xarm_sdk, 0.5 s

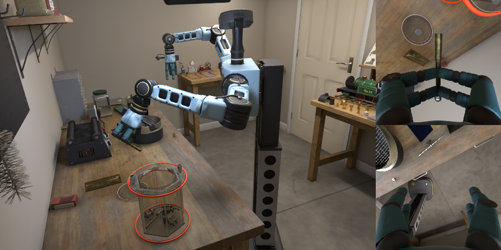R 438 -333 300, -1 0 -100, 1 -100 0, 112, tips 19 -66 131, 19 66 131, -19 66 131, -19 -66 131. L 488 496 231, 48 15 -86, 16 95 25, 0, tips 19 7 107, 19 -7 107, -19 -7 107, -19 7 107. Base. Camera 139 1324 642, 12 -92 -38, -99 -11 -6
right.set_servo_cartesian([438.0, -332.6, 299.7, 180.0, 0.5, 0.5])
right.set_gripper_position(850)
right.move_thumb(18.6, -65.9, 131.1)
right.move_index(18.6, 65.7, 131.2)
right.move_middle(-18.6, 65.7, 131.2)
right.move_ring(-18.6, -65.7, 131.2)
left.set_servo_cartesian([488.1, 495.5, 231.5, 163.6, 25.8, 163.5])
left.set_gripper_position(0)
left.move_thumb(18.6, 6.8, 106.5)
left.move_index(18.6, -7.4, 106.5)
left.move_middle(-18.6, -7.2, 106.8)
left.move_ring(-18.6, 6.8, 106.8)
base.move(0.0, 0.0, 0.0)

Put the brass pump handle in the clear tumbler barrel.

right.set_servo_cartesian([437.7, -332.6, 299.8, 179.9, 0.4, 0.5])
right.move_thumb(18.6, -65.8, 131.2)
left.set_servo_cartesian([379.4, 617.2, 242.4, 175.5, 41.9, 193.7])
left.move_thumb(18.6, -2.2, 99.4)
left.move_index(18.6, 6.8, 93.7)
left.move_middle(-18.6, 7.8, 93.8)
left.move_ring(-18.6, -8.5, 92.7)
